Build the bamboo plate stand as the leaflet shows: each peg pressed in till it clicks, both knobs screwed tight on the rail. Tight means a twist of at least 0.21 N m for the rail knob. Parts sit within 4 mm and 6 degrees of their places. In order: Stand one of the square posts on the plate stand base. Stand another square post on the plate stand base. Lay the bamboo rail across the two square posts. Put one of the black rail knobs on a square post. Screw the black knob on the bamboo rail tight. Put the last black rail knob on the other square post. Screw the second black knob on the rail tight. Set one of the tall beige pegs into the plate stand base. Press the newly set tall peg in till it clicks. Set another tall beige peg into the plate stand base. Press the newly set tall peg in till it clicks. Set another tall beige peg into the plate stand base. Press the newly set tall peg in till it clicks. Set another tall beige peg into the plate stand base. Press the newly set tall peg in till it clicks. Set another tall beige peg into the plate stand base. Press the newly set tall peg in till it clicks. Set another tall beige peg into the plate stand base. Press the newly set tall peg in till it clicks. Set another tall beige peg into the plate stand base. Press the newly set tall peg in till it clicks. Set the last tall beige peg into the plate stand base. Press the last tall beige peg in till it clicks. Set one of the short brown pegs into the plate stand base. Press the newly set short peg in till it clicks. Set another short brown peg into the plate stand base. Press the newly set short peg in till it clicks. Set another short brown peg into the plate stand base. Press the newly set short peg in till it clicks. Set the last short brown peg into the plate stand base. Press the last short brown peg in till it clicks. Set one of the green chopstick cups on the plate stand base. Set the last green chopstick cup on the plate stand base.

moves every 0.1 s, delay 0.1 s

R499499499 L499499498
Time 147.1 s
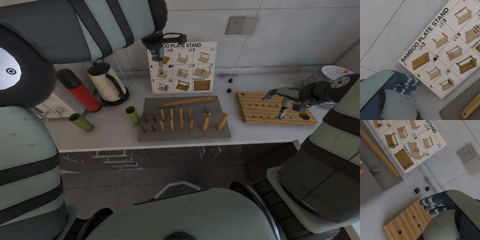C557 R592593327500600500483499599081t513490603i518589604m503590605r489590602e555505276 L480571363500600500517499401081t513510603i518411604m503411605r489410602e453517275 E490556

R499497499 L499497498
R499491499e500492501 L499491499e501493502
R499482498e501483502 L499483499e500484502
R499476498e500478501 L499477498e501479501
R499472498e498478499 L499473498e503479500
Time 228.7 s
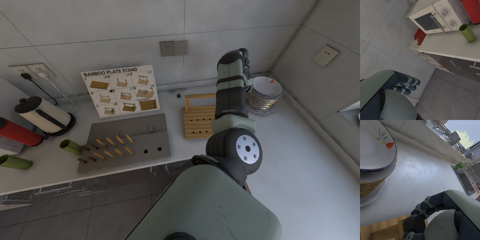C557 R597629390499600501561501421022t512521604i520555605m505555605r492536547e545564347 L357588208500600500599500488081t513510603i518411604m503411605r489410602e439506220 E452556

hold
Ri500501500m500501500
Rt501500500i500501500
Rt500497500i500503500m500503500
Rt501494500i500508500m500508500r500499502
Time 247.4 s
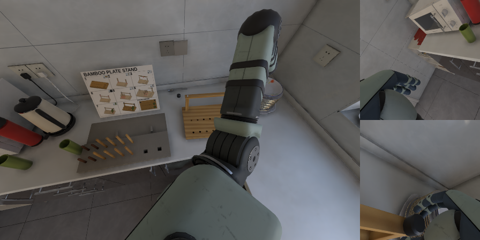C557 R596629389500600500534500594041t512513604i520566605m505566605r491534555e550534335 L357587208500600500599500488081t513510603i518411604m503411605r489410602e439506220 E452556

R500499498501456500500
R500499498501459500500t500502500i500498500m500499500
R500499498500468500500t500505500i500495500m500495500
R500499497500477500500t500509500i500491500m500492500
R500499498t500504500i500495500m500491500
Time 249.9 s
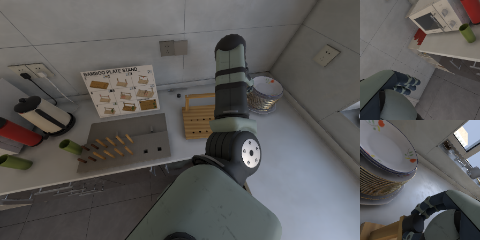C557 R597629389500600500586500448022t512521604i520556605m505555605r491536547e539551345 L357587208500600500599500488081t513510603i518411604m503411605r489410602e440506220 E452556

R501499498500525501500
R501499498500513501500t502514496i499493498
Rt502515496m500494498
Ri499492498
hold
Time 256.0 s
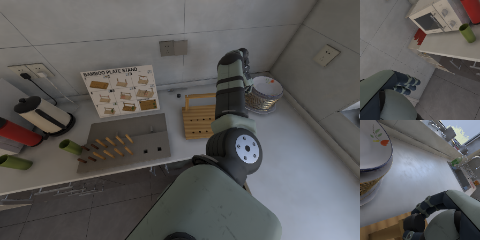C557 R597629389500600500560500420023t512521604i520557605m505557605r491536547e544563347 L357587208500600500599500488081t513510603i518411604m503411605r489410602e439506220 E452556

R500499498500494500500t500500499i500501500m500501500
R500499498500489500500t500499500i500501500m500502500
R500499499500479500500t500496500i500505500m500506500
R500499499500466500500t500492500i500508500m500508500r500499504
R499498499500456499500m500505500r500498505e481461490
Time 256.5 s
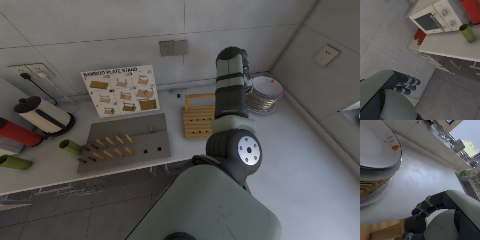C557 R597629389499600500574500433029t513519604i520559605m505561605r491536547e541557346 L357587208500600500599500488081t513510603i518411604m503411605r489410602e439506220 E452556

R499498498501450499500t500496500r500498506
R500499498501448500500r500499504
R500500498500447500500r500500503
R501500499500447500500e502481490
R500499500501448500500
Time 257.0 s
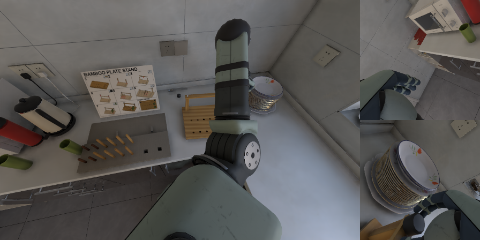C557 R597630389500600499598500519041t512512604i520566605m505566605r491534554e536538340 L357588208500600500599500488081t513510603i518411604m503411605r489410602e440506220 E452556

R500499500501448501500r500500501
R500499499500448500500
R501499498501448500500
R501498499501447501500
R501499499500448500500
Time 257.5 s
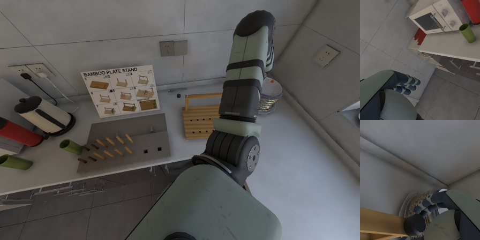C557 R596630389500600500538500592041t512512604i520566605m505566605r491534555e548534336 L357588208500600500599500488081t513510603i518411604m503411605r489410602e439506220 E452556

R501499499500451500500
R501499498500459500500t500504500i500496500m500496500
R500500497500469500500t500507500i500493500m500493500
R500500498500481500500t500510500i500493500m500495500
R500499498t500504500i500495500m500495500
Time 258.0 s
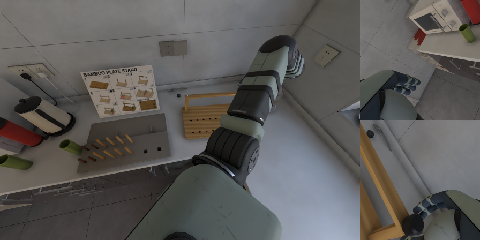C557 R596630389500600500459500591034t513515604i520563605m505562605r491534555e568547333 L356588208500600500599500488081t513510603i518411604m503411605r489410602e439506220 E452556

R500499498500501501500t500503500i500495500m500495500
R499499499500503501500i500498500m500499500
R500499499500508500500t501509498i499496499m500497498r500500498
R500499499500515500500t502515496i499494498m500495497
R500499499500525500500t502516496i499493498m500494498r500500498
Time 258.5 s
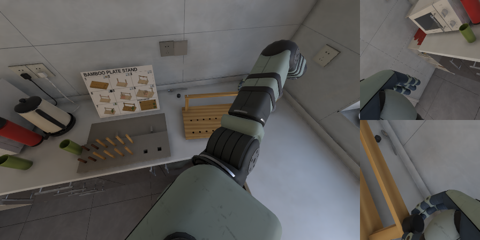C557 R596630389500600500458500591025t512520604i520558606m505558605r491534555e568547333 L356588208500600500599500488081t513510603i518411604m503411605r489410602e439506220 E452556

R499499499500536500500t502516496i499492498m500493498r500500498
R499499498500544499500t502517495i499490497m499491497r500500498
R500499498500548499500t503518494m499490497r500500498
R500500499500551500500t503520494i498489497r500500498
R500500499500553500500t503521493i498489497m500489496r500500498
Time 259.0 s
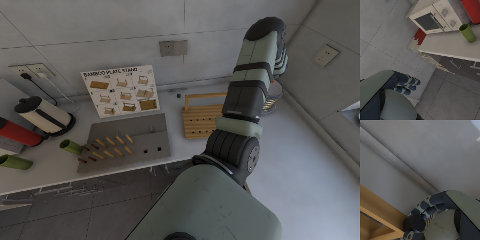C557 R596630389500600500526500597022t512522604i521557605m505557605r491534552e551536336 L356588208500600500599500488081t513510603i518411604m503411605r489410602e439506220 E452556

R501499499499553500500r500501498
R501499499499552500500t503519494i498490498m500491497r500501498
R501499499500552499500t503518494r500501498
R501499499500553499500t503517495i498491497m500492497r500501498
R501499499500554500500t503515496i498492498m500493498
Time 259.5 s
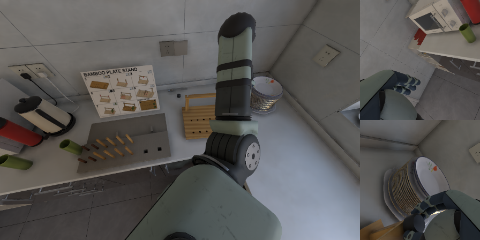C557 R597630389500600500595500533022t512522604i520556605m505557605r491535549e536536339 L357588208500600500599500488081t513510603i518411604m503411605r489410602e439506220 E452556

R501499499500552500500t503513496i499493498
R500499498500551500500t503513497m500494498
R500499498500547500500t502512497
R500499498500540500500t502513497
R500499497500530501500
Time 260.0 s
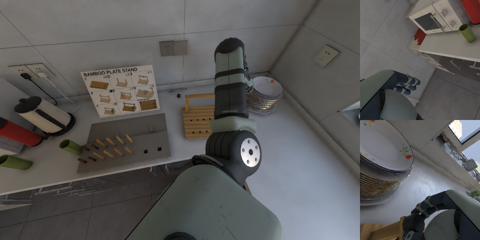C557 R597629389500600500581500441023t513522604i520557605m505557605r491536547e540554345 L357588208500600500599500488081t513510603i518411604m503411605r489410602e439506220 E452556

R500499497500518501500
R500499497500508500500
hold
hold
hold
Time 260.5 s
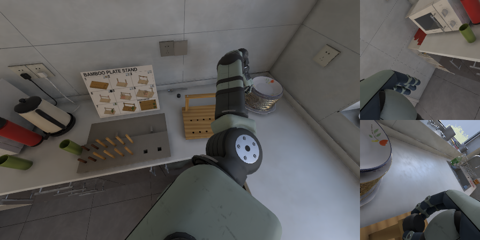C557 R597629389500600500558500419023t513522604i520557605m505557605r491536547e544563347 L357588208500600500599500488081t513510603i518411604m503411605r489410602e439506220 E452556

R500499499500498501500t501507498i499497499m500497499
Rt499500500i500499500m500499500
R500499498500497500500t500499500i500501500m500501500
R500499498500496500500
R500499498500491500500t500499500i500501500m500501500
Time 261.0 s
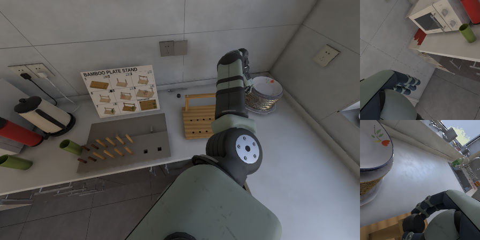C557 R597629389500600500561500421025t512520604i521557605m505558605r491536547e544563347 L357588208500600500599500488081t513510603i518411604m503411605r489410602e439506220 E452556

R500499499500484500500i500501500m500502500
R500499499500473500500t500495500i500505500m500505500
R500499498501462500500t500493500i500508500m500507500r500499504
R499498498501453500500r500498505e483459488
R500498499500449499500r500498506
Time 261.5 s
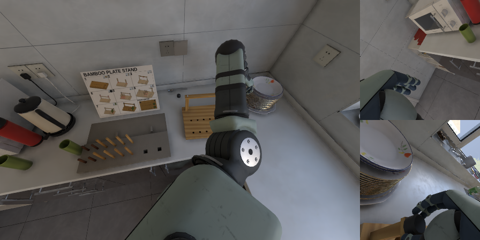C557 R597630389499600500588501452034t512516604i521563605m505563605r491536548e539550344 L357588208500600500599500488081t513510603i518411604m503411605r489410602e439506220 E452556

R500499499500448499500r500499504
R500500499501448500500i499500500r500500503
R500500499501448501500
R500499499501448501500
R500499499501448500500
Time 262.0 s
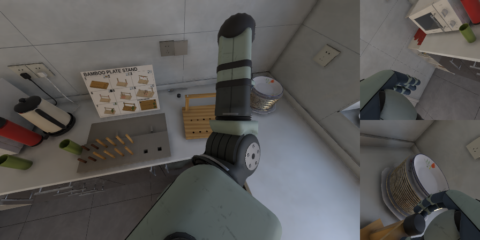C557 R597630389499600500589501546041t512512604i520566605m505566605r491534555e537535338 L357587208500600500599500488081t513510603i518411604m503411605r489410602e440506220 E452556

R501499499501448500500
R501498499500448500500
R501499499500448500500
R501499499501450500500
R501499498501455500500t500502500i500498500m500499500
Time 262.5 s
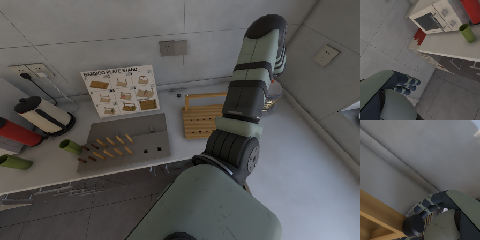C557 R596629389500600500512500599041t512512604i520566605m505566605r491534555e555536335 L357587208500600500599500488081t513510603i518411604m503411605r489410602e439506220 E452556

R500500498500465500500t500506500i500495500m500495500
R500500498500475500500t500509500i500492500m500492500
R500499498500488500500t500505500i500495500m500495500
Rt500504500i500495500m500495500
R499499498500502501500t500504500i500496500m500496500
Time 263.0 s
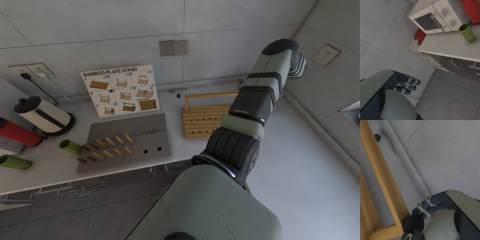C557 R596630389500600500456500590027t513519604i520559605m505559605r491534555e569547333 L356587208500600500599500488081t513510603i518411604m503411605r489410602e439506220 E452556

R500499498500505501500
R500499499500511500500t501508498i500496499m500497499
R500499499500519500500t502517495i499492497m500493497r500500498
R499499499500530500500t503520494i499490497m500492497
R500499499500540500500t503516495i499491497m500493497r500500498
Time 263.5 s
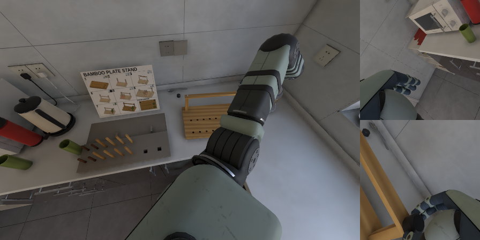C557 R596630389499600500472500596022t512522604i520557605m505556605r491534555e565543334 L356587208500600500599500488081t513510603i518411604m503411605r489410602e439506220 E452556

R499499498499546500500t503517495i499490497m500492497r500500498
R499499498499550500500t503516495r500500498
R500500499500552499500i498491498r500500498
R501500499500552499500t504515496r500500498
R501499499500552500500m500493498r500500498
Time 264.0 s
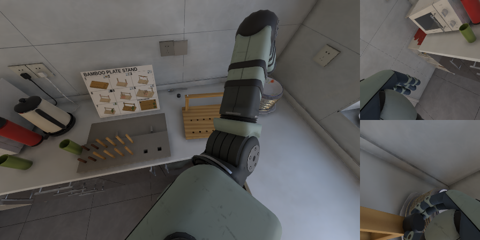C557 R596630389499600500554500584021t511522604i521556605m505556605r491534551e545533336 L357587208500600500599500488081t513510603i518411604m503411605r489410602e439506220 E452556

R501499499499552500500t504514496r500501498
R501499499499552500500i499492498r500501498
R500499499500553499500t503513497m499494498r500501498
R500499499500553499500t503512497m499495498
R501499499500552500500i499493498r500501499
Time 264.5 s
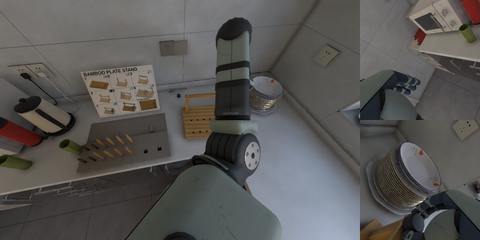C557 R597629389500600500600500502022t513522604i520556605m505556605r491535548e536539340 L357587208500600500599500488081t513510603i518411604m503411605r489410602e440506220 E452556

R501499499500548501500
R500499498500544501500t503511497
R500499498500535500500
R500499498500525500500
R500499497500513500500t502513497
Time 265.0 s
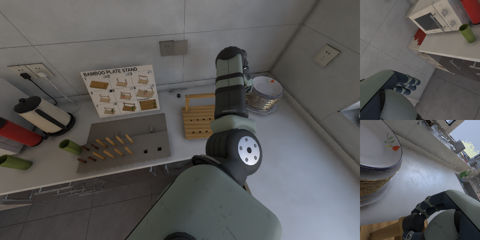C557 R597629389500600500567500426022t513521604i520556605m505555605r491536547e542560346 L357587208500600500599500488081t513510603i518411604m503411605r489410602e439506220 E452556

Rt502515496i499492498
Rm500495498
hold
Rt502511498i499494499m500496499
R501499499500499501500t501504500i499498500m500499500
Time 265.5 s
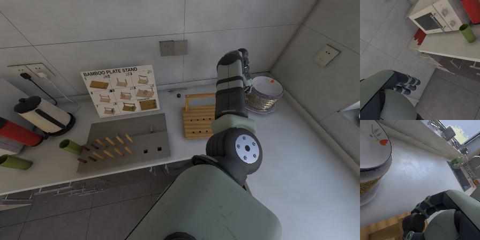C557 R597629389500600500559500419022t513522604i520556605m505555605r491536547e544564347 L357587208500600500599500488081t513510603i518411604m503411605r489410602e439506220 E452556

R501499499500498501500t500499500i500501500m500501500
R500499498500497500500
R499499498500496500500t500499500m500501500
R500499499500491500500i500501500m500501500
R500499499501484500500t500497500i500503500m500503500
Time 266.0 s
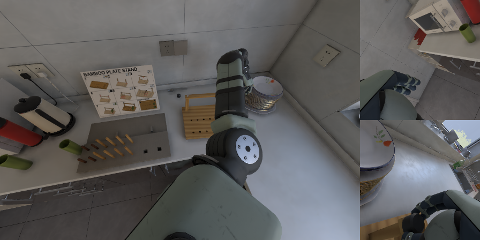C557 R597629389500600500563500423026t513519605i521558605m505557605r491536547e544562347 L357587208500600500599500488081t513510603i518411604m503411605r489410602e439506220 E452556

R499499499501473500500t500494500i500507500m500507500r500499502
R500498498500462499500t500494500i500507500m500508500r500498505
R500498498500454499500r500498505e485460489
R500499499500449500500r500499505
R500499499501448500500r500500504
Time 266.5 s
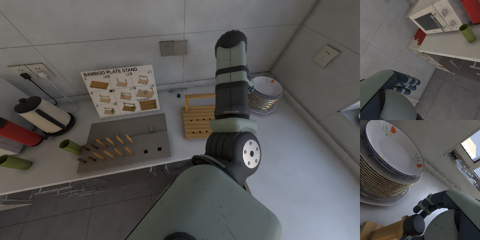C557 R597630389500600500598500478040t512513605i521565605m505565605r491534552e538546343 L357588208500600500599500488081t513510603i518411604m503411605r489410602e439506220 E452556

R500499499501448500500
R500499499500448500500i499500500
R500499499500448500500
R500500499501448500500
R500499499501448501500
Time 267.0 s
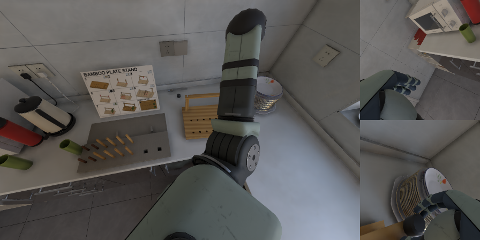C557 R596630389500600499572501569040t512513605i520566605m505566605r491534555e541533336 L357588208500600500599500488081t513510603i518411604m503411605r489410602e439506220 E452556

R501499498500448501500
R501499499500449500500
R501499499501451500500
R501499498501455500500t500502500i500498500m501499500
R501500498500465500500t500506500i500495500m501495500e528528499
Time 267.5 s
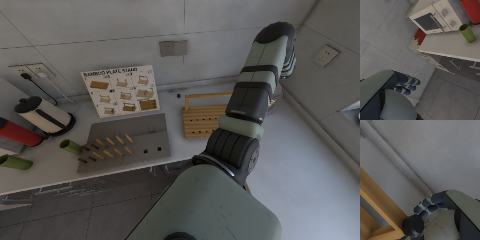C557 R596630389500600500487500599040t512513605i520566605m505566605r491534555e560538334 L357588208500600500599500488081t513510603i518411604m503411605r489410602e439506220 E452556

R500500498500475500500t500509500i500492500m500492500e517526502
R499499498500487500500t500505500i500495500m500496500
R499499498500498501500t500504500i500495500m500495500
R500499498500503501500t500500499i500499500m500500501
R500499498500504500500t501510498i500495499m500496499r500500499
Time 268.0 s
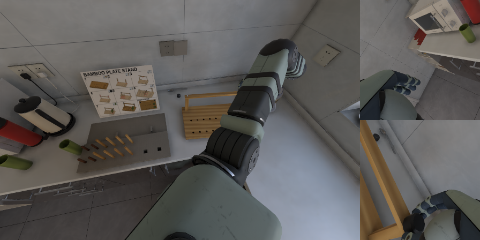C557 R596630389500600500458500591026t512520605i520558606m505558605r491534555e568547334 L356587208500600500599500488081t513510603i518411604m503411605r489410602e439506220 E452556

R500499499500511500500t502520494i499491497m499492497r500500497
R500499499500520500500t503525491i499487496m499489495
R500499499500530500500t503523492
R499499499500539500500m500488496r500500498
R499499499500546500500t503521493m500489496r500500498
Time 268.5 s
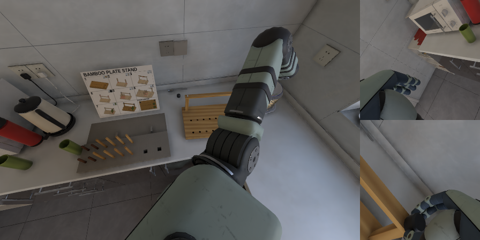C557 R596630389499600500495500600021t512523604i520556605m505557605r491534552e560541335 L356587208500600500599500488081t513510603i518411604m503411605r489410602e439506220 E452556

R500499499499549500500t503519494i498489497m500490497r500500498
R500500499499550499500t503517495i498491498m500491497r500501498
R501500499500551499500t503516496i498492498m500492498r500501498
R501500499500552500500t503514496m500493498r500501498
R501499499500553500500t503513496i499493498m500494498r500501498
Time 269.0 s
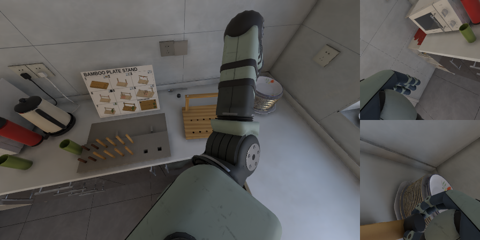C557 R596630389499600500577500564022t511522604i520556605m505557605r491535549e540534337 L357588208500600500599500488081t513510603i518411604m503411605r489410602e440506221 E452556

R501499499500552499500t503512497i499494498
R501500499500552499500r500501499
R501499499500552500500t503513497
R501499498500551500500t503515496i499493498
R501499498500547500500
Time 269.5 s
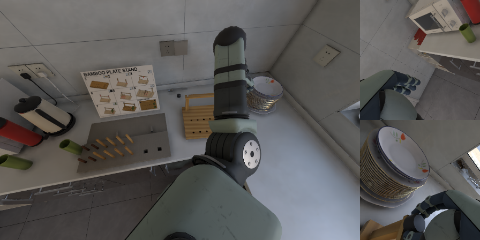C557 R597630389500600500596500472022t512522604i520556605m506557605r491536547e536544342 L357587208500600500599500488081t513510603i518411604m503411605r489410602e440506220 E452556

R500499498500544500500m499493498
R500499497500535500500
R500499497500524501500
R500499497500513501500
hold
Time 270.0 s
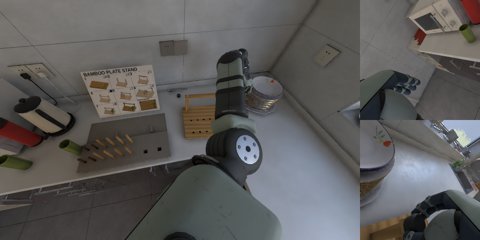C557 R597630389500600500559500420022t512522604i520556605m505557605r491536547e544562346 L357587208500600500599500488081t513510603i518411604m503411605r489410602e439506220 E452556

hold
hold
R500499499500499500500t502508498i499496499m500497499
R500499499500498500500t499500500i500499500m500499500
R500499498500497500500t500499500i500501500m500501500
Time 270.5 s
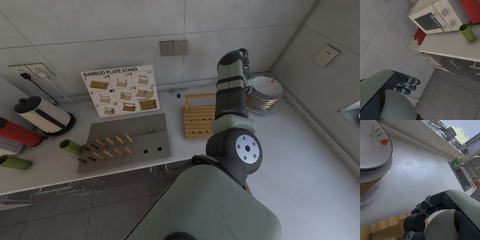C557 R597630389500600500559500419023t512522604i520557605m505557605r491536547e545563347 L357587208500600500599500488081t513510603i518411604m503411605r489410602e439506220 E452556

R500499498500496500500
R500499498500492500500t501500500i500501500m500501500
R500499498500485500500t500499500i500501500m500502500
R500499499500473500500t500495500i500505500m500505500
R500499499500463500500t500491500i500508500m500507500r500499504
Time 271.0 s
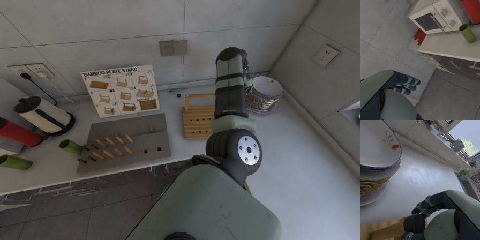C557 R597630389500600500573500432027t512519604i520558605m505559605r491536547e542559346 L357587208500600500599500488081t513510603i518411604m503411605r489410602e439506220 E452556

R499498498501455500500t500494500r500498505e482462491
R500498498501452500500r500498506
R500499498501451500500
R500499499500450500500r500499503
R500499500500450500500
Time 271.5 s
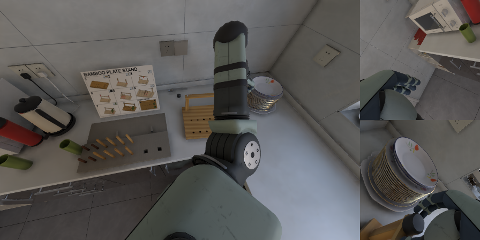C557 R597630389499600500599501512041t513512604i520566605m505566605r491534554e535540341 L357588208500600500599500488081t513510603i518411604m503411605r489410602e440506220 E452556

R500500499501450500500
R500499499501450500500
R501499499501450500500
R501499499501450500500
R501499499501451500500
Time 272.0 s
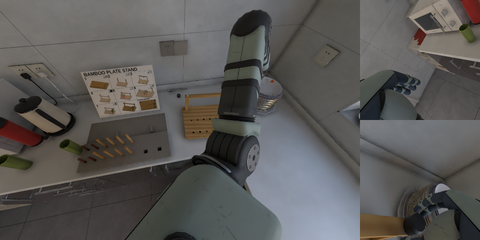C557 R596630389500600500548500588041t512512604i520566605m505566605r491533555e544534336 L357588208500600500599500488081t513510603i518411604m503411605r489410602e440506220 E452556

R501499499500453500500
R501499498500457500500t500502500i500498500m500498500
R500499498500466501500t500506500i500495500m500495500
R500500498500476501500t500509500i500492500m500492500
Rt500505500i500495500m500495500
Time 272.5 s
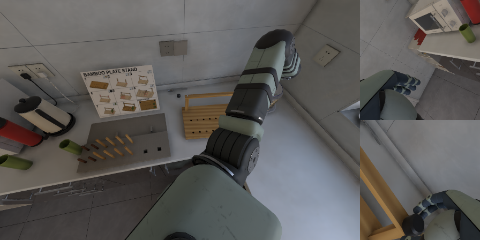C557 R596630389500600500474500597035t512516604i520563605m505563605r491533555e562542334 L356587208500600500599500488081t513510603i518411604m503411605r489410602e439506220 E452556

Rt500504500i500495500m500495500
R499498499500502500500t500504500i500496500m500496500
R499498499500505500500
R500499499500511500500t501509498i499497499m500496498
R500500498500518500500t502518495i499493498m500492497r500500498
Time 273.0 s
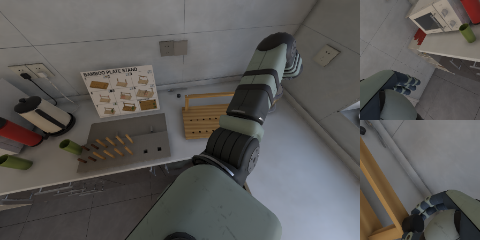C557 R596630389500600500474500596025t512520605i520557605m505557606r491533555e565544334 L356588208500600500599500488081t513510603i518411604m503411605r489410602e439506220 E452556

R500499498500529500500t503521493i498491497m500491496
R500499499500538500500t503517495i499492498m500492497r501500497
R499499499500544499500t503517495i499490498m500491497
R499499499500547499500t503516495r500500498
R500499499500549500500t503515496i498491498r500500498
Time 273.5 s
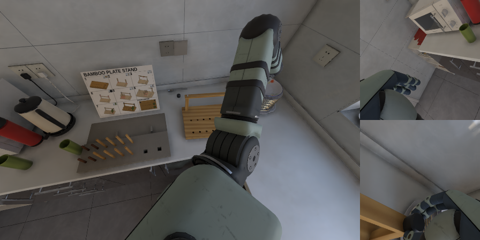C557 R596630389500600500538500592021t511522604i521557605m505556605r492533552e550535336 L356588208500600500599500488081t513510603i518411604m503411605r489410602e439506220 E452556

R501500499500549500500t504514496i498492498m500492497r500500498
R501500499499550500500t504512497i498493498m500493498r500500498
R500499499499551500500t506509498i499496499m500495499r500500498
R500499499500550500500t509508499i499497499m499496499r500501498
R501499498500549499500
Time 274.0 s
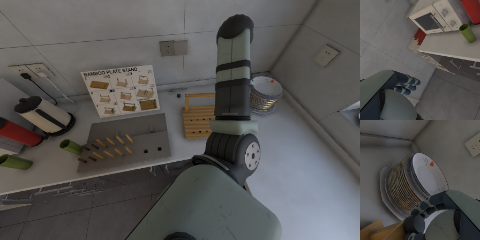C557 R597630389499600500597501525022t509522604i520556605m506557605r492533549e536536339 L357588208500600500599500488081t513510603i518411604m503411605r489410602e440506220 E452556

R501499498500550500500t508508499r500501499
R500499499500550500500
R500500499500547500500
R501500500500542500500t507506499i499495499r500501500
R502500500500533501500t508504499i499496499
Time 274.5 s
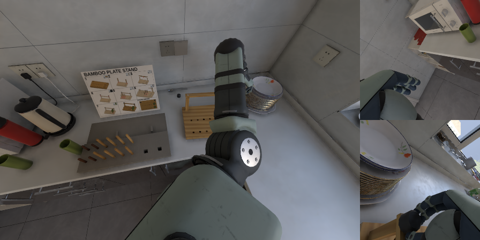C557 R596630389500600500580500440018t508524604i520557605m505552604r492535548e539552346 L357588208500600500599500488081t513510603i518411604m503411605r489410602e440506221 E452556

R503499501500524501500t506502499i499497499
R503499501500513500500t502500500i501500500
Rt499500500i501501500r500499500
Rt500499500i500502500m500501500
Ri500502500m500502500
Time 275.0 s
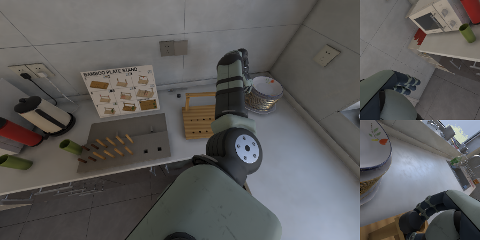C557 R596630389500600500558500419019t507524603i520557605m505552604r492535548e544564347 L357587208500600500599500488081t513510603i518411604m503411605r489410602e440506220 E452556

Rt501498500i500502500
Rt501497500i500503500m500504500
Rt503492501i500506500m500508501r500500502
Rt506489501i500508500m500510501r500499505
Rt507489501i500505500m500508501
